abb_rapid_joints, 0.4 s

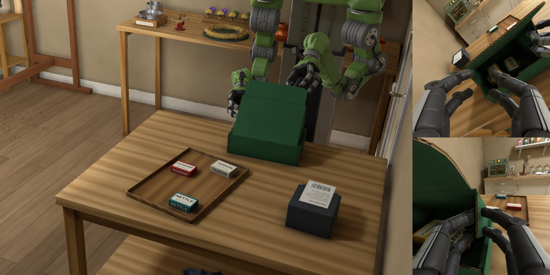R joints -3 -23 45 100 35 -45 85, 627 -110 112, 95 29 -8, 29 -96 -5, 0, tips 18 -7 146, 18 6 145, -18 7 145, -18 -5 147. L joints -33 -38 81 101 0 -99 101, 518 62 187, 91 0 -41, -25 -78 -57, 28, tips 18 22 147, 18 -22 147, -18 -22 147, -18 22 147. Torso joints 555. Base. Camera 2108 322 808, -83 -31 -46, -37 93 5
T_ROB_R: MoveAbsJ [-2.6,-23.3,44.9,100.1,35.4,-45.2,84.7], vmax, fine, tool0;
T_ROB_R: g_MoveTo 0.0;
T_ROB_R: Set_thumb [18.2,-6.7,145.9];
T_ROB_R: Set_index [18.4,5.6,145.0];
T_ROB_R: Set_middle [-18.4,6.9,144.9];
T_ROB_R: Set_ring [-18.4,-5.1,146.5];
T_ROB_L: MoveAbsJ [-33.2,-38.3,80.7,100.5,-0.1,-98.8,101.3], vmax, fine, tool0;
T_ROB_L: g_MoveTo 27.9;
T_ROB_L: Set_thumb [18.4,22.1,146.8];
T_ROB_L: Set_index [18.4,-21.8,146.7];
T_ROB_L: Set_middle [-18.4,-21.9,146.5];
T_ROB_L: Set_ring [-18.4,22.0,146.6];
Set_torso [554.8];
Set_base [0.0,0.0,0.0];

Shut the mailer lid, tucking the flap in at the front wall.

T_ROB_R: MoveAbsJ [-2.5,-23.3,44.8,100.1,35.6,-45.0,84.5], vmax, fine, tool0;
T_ROB_R: Set_thumb [18.2,22.3,125.9];
T_ROB_R: Set_index [18.4,-27.6,122.6];
T_ROB_R: Set_middle [-18.4,-29.1,121.9];
T_ROB_R: Set_ring [-18.4,34.8,114.6];
T_ROB_L: MoveAbsJ [-35.5,-30.3,84.9,93.4,5.5,-111.7,88.7], vmax, fine, tool0;
T_ROB_L: g_MoveTo 28.1;
T_ROB_L: Set_thumb [18.4,22.2,146.8];
T_ROB_L: Set_index [18.4,-22.3,146.6];
T_ROB_L: Set_middle [-18.4,-22.0,146.5];
T_ROB_L: Set_ring [-18.4,21.5,146.5];
Set_torso [553.5];
Set_base [0.0,-0.1,0.0];
